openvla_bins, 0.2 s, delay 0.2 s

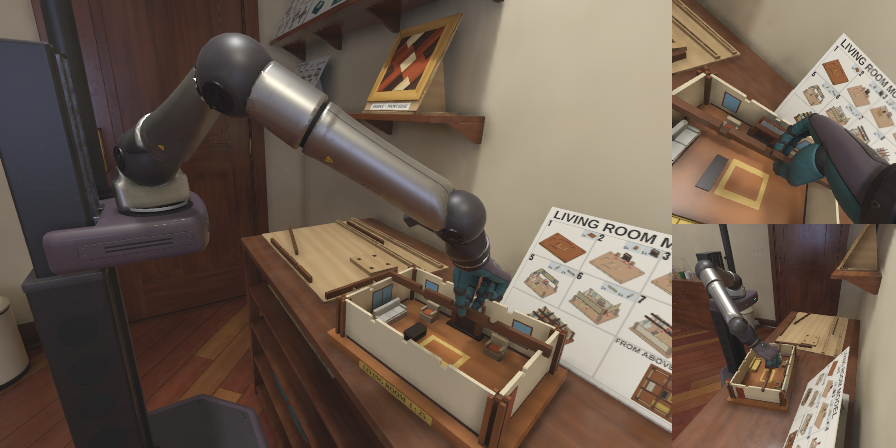R 247 156 619, -4 93 37, 80 -19 57, 14, tips 14 32 125, 24 60 126, 7 61 125, -10 43 56, -22 42 51. Base. Camera 460, 2 -95 -32

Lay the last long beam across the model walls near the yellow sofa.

110 108 142 127 131 128 56 128 128 128 128 127 128 128 128 128 128 128 129 128 127 130 128 128 128
